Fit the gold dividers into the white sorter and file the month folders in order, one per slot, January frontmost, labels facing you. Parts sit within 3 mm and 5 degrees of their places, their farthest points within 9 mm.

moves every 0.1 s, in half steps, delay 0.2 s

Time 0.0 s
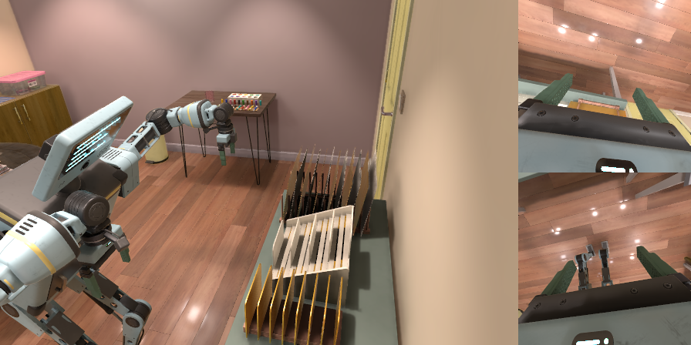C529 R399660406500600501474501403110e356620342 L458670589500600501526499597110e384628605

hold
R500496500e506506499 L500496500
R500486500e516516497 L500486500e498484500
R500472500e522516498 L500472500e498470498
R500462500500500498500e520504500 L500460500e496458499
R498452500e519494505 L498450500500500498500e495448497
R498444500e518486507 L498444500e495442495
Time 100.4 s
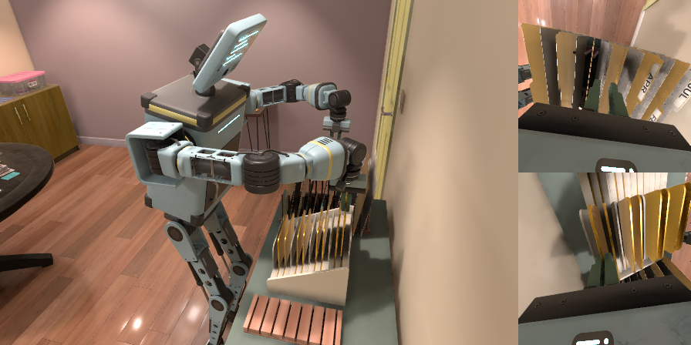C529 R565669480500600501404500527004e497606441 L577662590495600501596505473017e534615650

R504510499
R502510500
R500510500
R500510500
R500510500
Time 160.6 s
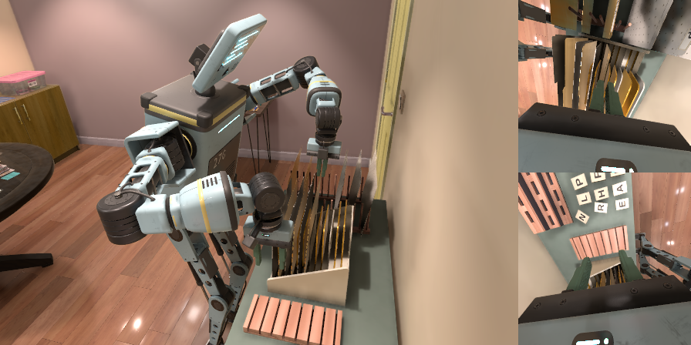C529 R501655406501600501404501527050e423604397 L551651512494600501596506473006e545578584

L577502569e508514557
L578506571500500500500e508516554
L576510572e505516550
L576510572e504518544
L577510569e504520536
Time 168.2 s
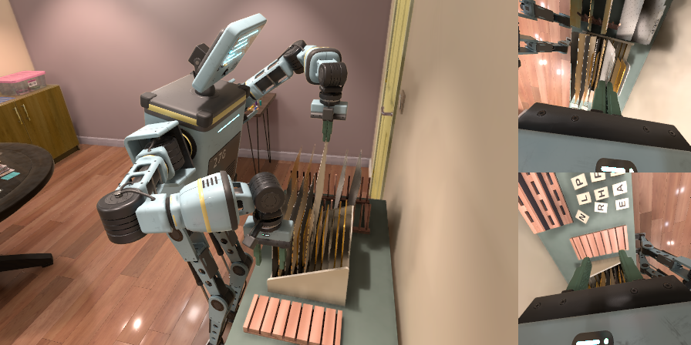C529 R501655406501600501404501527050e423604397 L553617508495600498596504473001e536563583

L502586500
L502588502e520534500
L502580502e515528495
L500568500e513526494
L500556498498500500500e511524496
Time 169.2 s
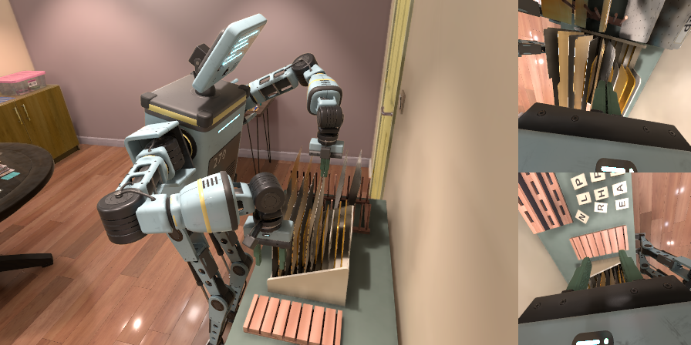C529 R501655406501600501404500527050e423604397 L552652508496600497596503473001e544575583

hold
hold
L500500500500500500510
L500500500500500500507
hold
hold
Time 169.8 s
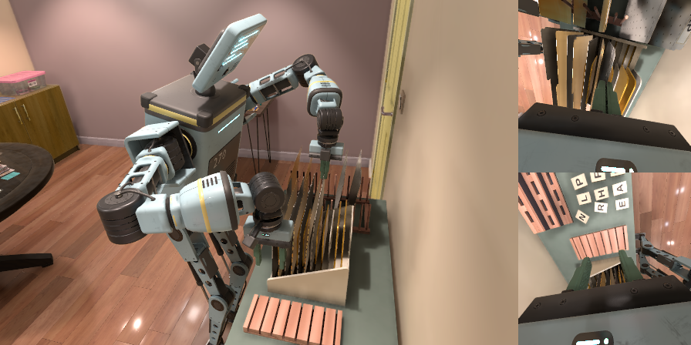C529 R501655406501600501404501527050e423604397 L553653508496600497596503473002e544576583

L500490500
L502474500
L501460514
L497454539
L494462566500500500511e493472564
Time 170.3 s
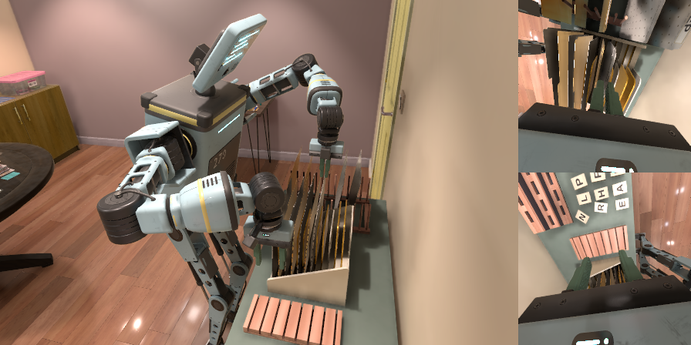C529 R501655406501600501404501527050e423604397 L553650508495600497596504473006e544575583

L491482587e492476581
L487500598
L487508598
L487512598502500502500
L487516598e484506590
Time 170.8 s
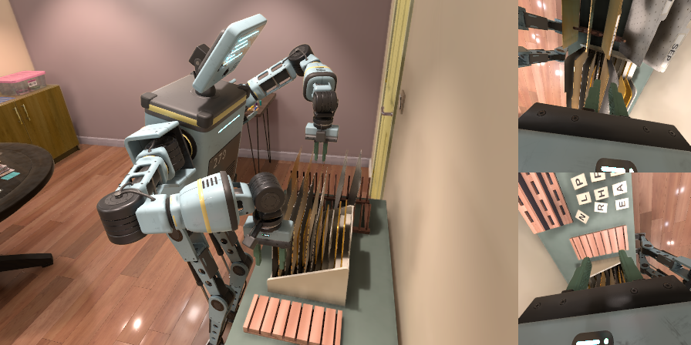C529 R501655406501600501404501527050e423605397 L551643527496600496596503473017e542569602

L487520598
L487522596502500502500
L489526596504500501500e479540589
L488526594504500501500e477554589
L488528594e472568592
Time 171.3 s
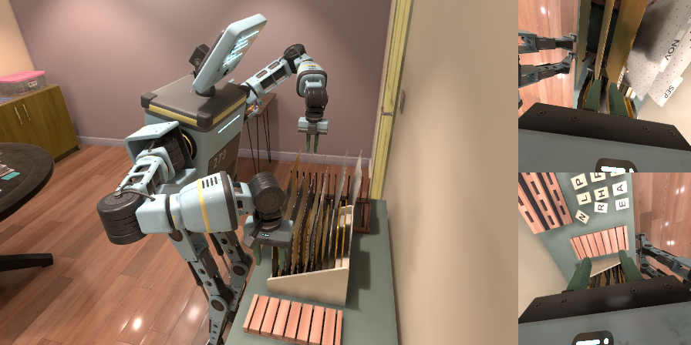C529 R501655406501600501404501527050e423605397 L547648554495600498596504473017e537573628

L488528594e461570590
L488530594504500501500e454564583
L488530592e445568579
L489534587e440570572
L490538579
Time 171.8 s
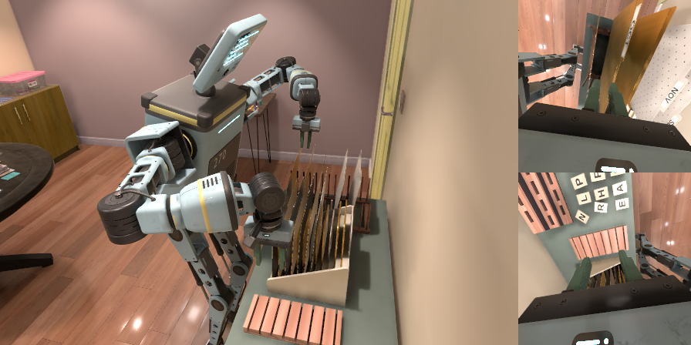C529 R501655406501600501404501527050e423605397 L544656580494600500596506474017e528590653

L491540561502500502500
L494532536
L497524517
hold
hold
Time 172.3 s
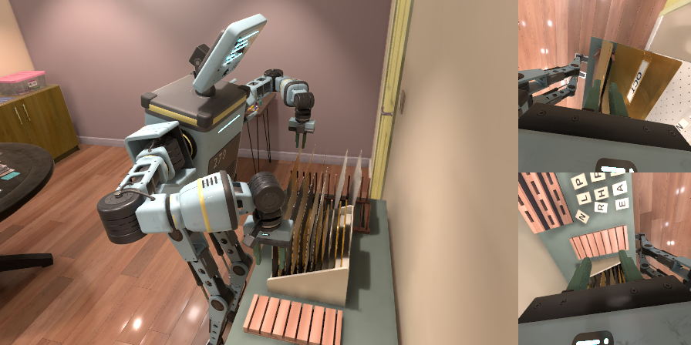C529 R501654406501600501404501527050e423604397 L541666599493600502596507474017e514605668

hold
hold
L500508500
L500518500
L498528500
L498532500
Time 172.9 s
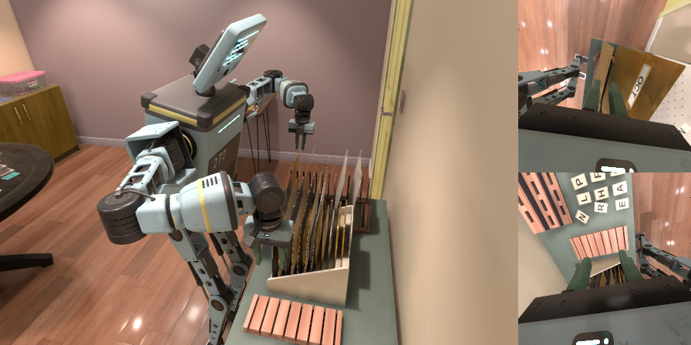C529 R501655406501600501404501527050e423604397 L540668600493600502596507474017e513606668

L498528500
L500516500
L500506500
hold
L500500500500500500483
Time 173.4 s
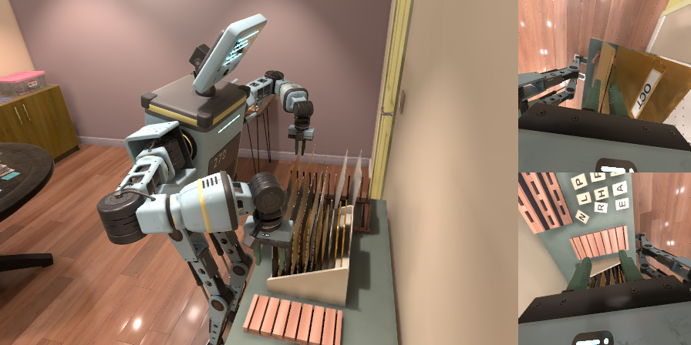C529 R501655406501600501404501527050e423605397 L540675600493600503596507474017e514607668

hold
hold
L500500500
L500498500
L500480502
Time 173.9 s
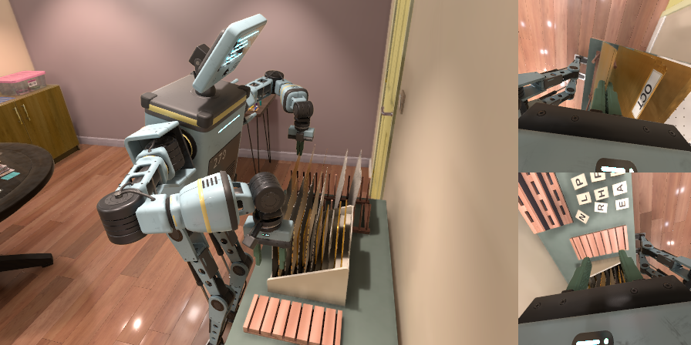C529 R501655406501600501404501527050e423604397 L540675600493600503596507474002e514607668

L501458504
L501434504
L501414506
L501402506502500500500
L499396506
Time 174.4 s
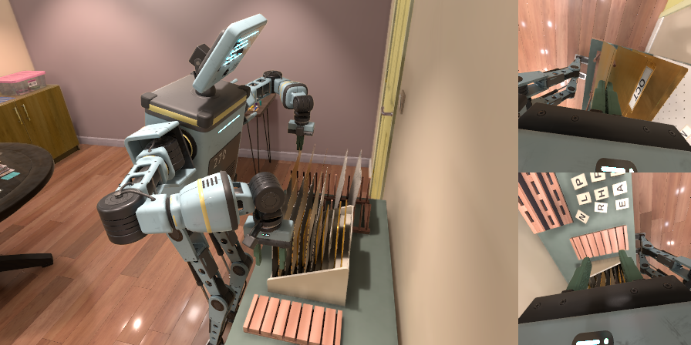C529 R501655406501600501404501527050e423605397 L540666600494600502596507474002e512607669

L501396506
L505394505
L512396500
L520398496
L528398495502498500500e520446474
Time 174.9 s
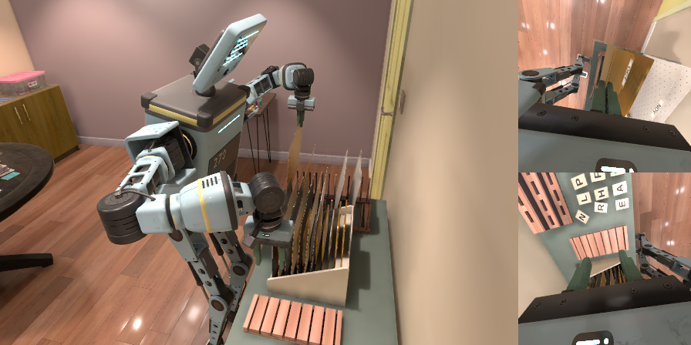C529 R501655406501600501404501527050e423604397 L540638602494600502596507474002e513601668

L533402492e521440470
L545408488e524440463
L558422485e522434455
L578444480e526440451
L593466473e536456443
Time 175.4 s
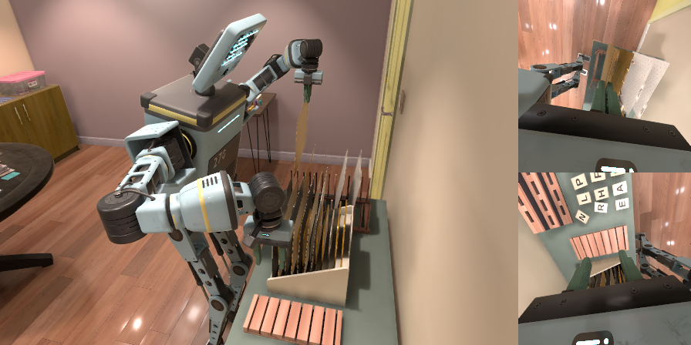C529 R501655406501600501404501527050e423604397 L549610600493600502596507474002e519587660

L600484468e542468438
L601492464e543472431
L591494453500502498500e543472423
L573500440e537478424
L543500421e531480425
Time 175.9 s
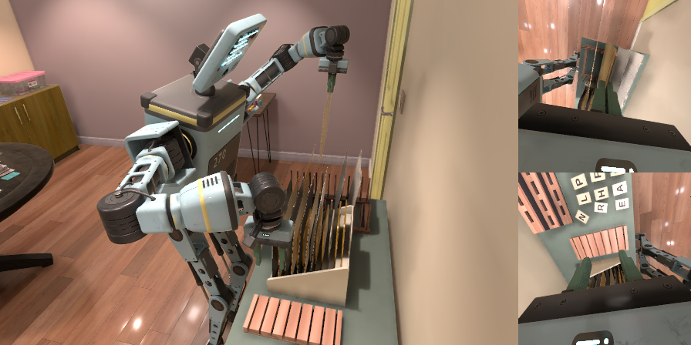C529 R501655406501600501404501527050e423604397 L573601593493600502596508474002e529574644

L514502406e526484430
L490500398e521484433
L476498399498500500500e513480437
L469504398498500500500e511486439
L467502398e509486437
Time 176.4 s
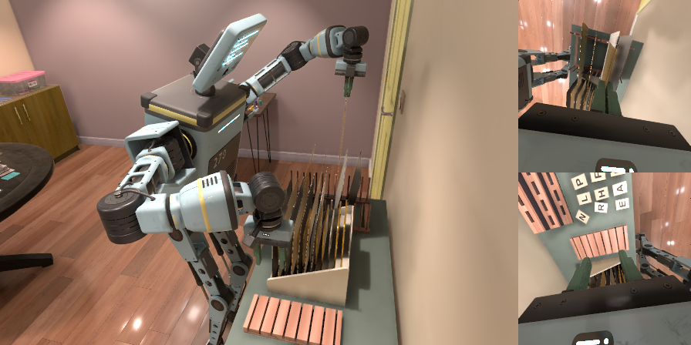C529 R501654406501600501404501527050e423604397 L582600571494600503596507474002e537569624

L466500398e506488434
L464496399e502484431
L464504401498500500500e503490426
L464500401e496490423
L464502401e494492422
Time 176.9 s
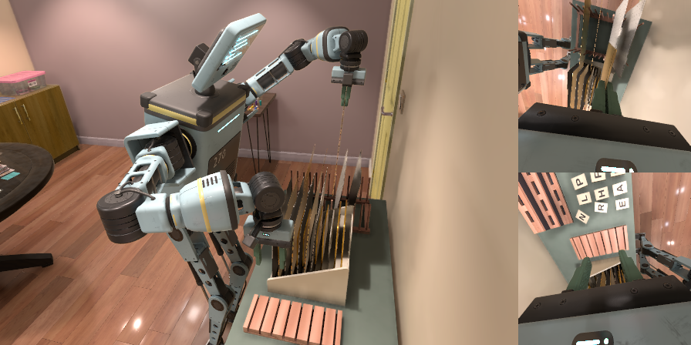C529 R501655406501600501404500527050e423604397 L573600543493600502596507473002e539565605

L462506401e491496416
L465516405e490504423
L466530413e494512430
L473546438e500516455
L481562465e509520480
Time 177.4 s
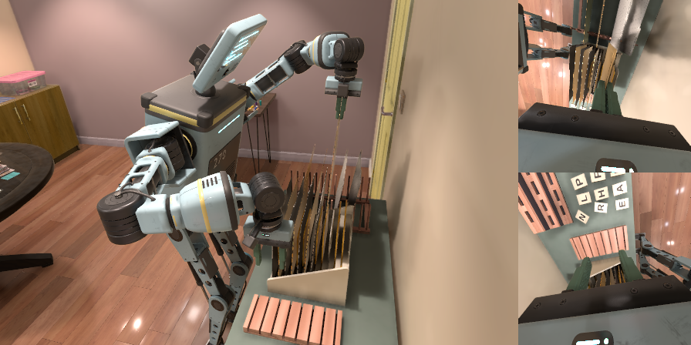C529 R501655406501600501404501527050e423604397 L564602516493600501596507473002e537563583

L490558488e512518500
L496544499
L499526504
L500506502
hold
